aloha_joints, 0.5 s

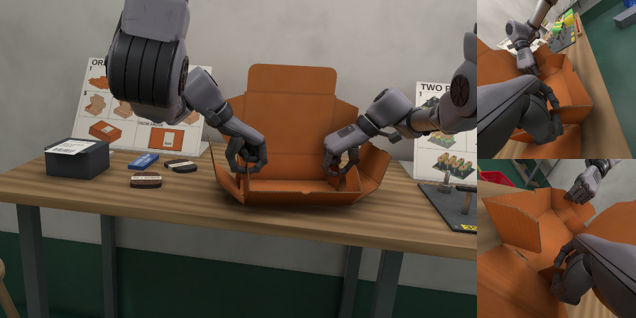R joints 0 7 73 -132 71 66, 387 -124 36, 22 2 -98, -9 100 0, 0, tips 14 36 108, 21 49 110, 5 46 61, -12 43 56, -28 41 51. L joints -20 8 96 -131 69 94, 273 109 70, 1 -6 -100, -27 96 -6, 0, tips 15 -37 108, 21 -49 110, 5 -44 69, -11 -40 61, -27 -37 55. Torso joints 648. Base. Camera -601 171 371, 96 -4 -29, -3 -100 6
[-0.344, 0.141, 1.679, -2.278, 1.204, 1.638, 0.00, 0.015, -0.037, 0.108, 0.021, -0.049, 0.110, 0.005, -0.044, 0.069, -0.011, -0.040, 0.061, -0.027, -0.037, 0.055, -0.005, 0.118, 1.279, -2.306, 1.248, 1.145, 0.00, 0.014, 0.036, 0.108, 0.021, 0.049, 0.110, 0.005, 0.046, 0.061, -0.012, 0.043, 0.056, -0.028, 0.041, 0.051, 0.648, 0.000, 0.000, 0.000]

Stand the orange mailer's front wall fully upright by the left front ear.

[-0.280, 0.139, 1.587, -2.259, 1.193, 1.605, 0.00, 0.018, -0.051, 0.101, 0.020, -0.036, 0.100, 0.005, -0.044, 0.064, -0.011, -0.041, 0.058, -0.027, -0.038, 0.052, -0.002, 0.116, 1.255, -2.307, 1.246, 1.133, 0.00, 0.018, 0.051, 0.100, 0.020, 0.036, 0.099, 0.005, 0.044, 0.063, -0.012, 0.043, 0.056, -0.028, 0.041, 0.051, 0.647, 0.000, 0.000, 0.000]
